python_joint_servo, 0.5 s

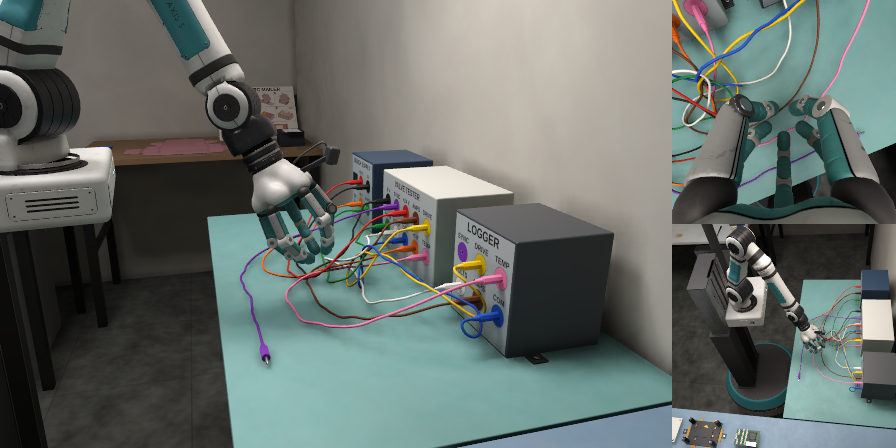R joints 31 14 138 -5 0 146, 463 -240 109, 41 -25 -88, -91 -18 -37, 32, tips 0 -24 147, 23 -7 147, 14 19 147, -14 19 147, -23 -7 147. Torso joints 666. Base. Camera 217 -1003 393, 33 90 -29, 94 -35 -1
arm.servo_j([0.539, 0.238, 2.406, -0.080, -0.003, 2.547])
arm.gripper.move(0.032)
arm.move_thumb(0.000, -0.024, 0.147)
arm.move_index(0.023, -0.007, 0.147)
arm.move_middle(0.014, 0.019, 0.147)
arm.move_ring(-0.014, 0.019, 0.147)
arm.move_little(-0.023, -0.007, 0.147)
torso.move(0.666)
base.move(0.000, 0.000, 0.000)

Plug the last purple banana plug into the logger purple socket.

arm.servo_j([0.718, 0.332, 2.267, -0.146, 0.355, 2.821])
arm.move_index(0.023, -0.008, 0.147)
arm.move_middle(0.014, 0.020, 0.147)
arm.move_ring(-0.015, 0.020, 0.147)
